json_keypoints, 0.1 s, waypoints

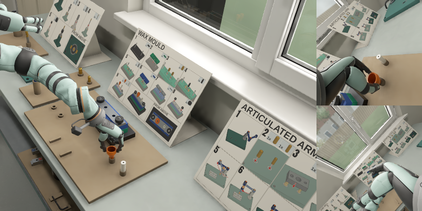R 352 99 502, 20 96 -17, 88 -26 -40, 81, tips 13 -10 103, 18 89 104, 3 90 105. L 569 41 67, 0 0 -100, -96 27 0, 17, tips 13 -17 104, 13 -57 105, 5 -36 62. Camera 419 -736 827, 28 76 -59, 95 -29 9
{"right": {"points": [328.1, -16.2, 522.4, 307.9, 112.3, 521.5, 396.6, 86.6, 481.5], "thumb": [12.6, -10.3, 103.3], "index": [17.8, 89.0, 104.3], "middle": [3.4, 89.6, 105.3]}, "left": {"points": [569.7, 41.5, 187.4, 551.5, 46.2, 67.4, 587.5, 36.2, 67.4], "thumb": [12.8, -16.5, 104.4], "index": [12.7, -56.9, 105.3], "middle": [5.1, -36.2, 61.7]}}

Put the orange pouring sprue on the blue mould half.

{"right": {"points": [328.2, -16.1, 522.4, 308.0, 112.5, 521.5, 396.7, 86.7, 481.5]}, "left": {"points": [569.5, 44.8, 219.4, 558.6, 47.3, 99.4, 580.2, 41.5, 99.4], "thumb": [12.8, -25.6, 103.4], "index": [13.7, -47.9, 103.3], "middle": [5.2, -36.3, 57.1]}}
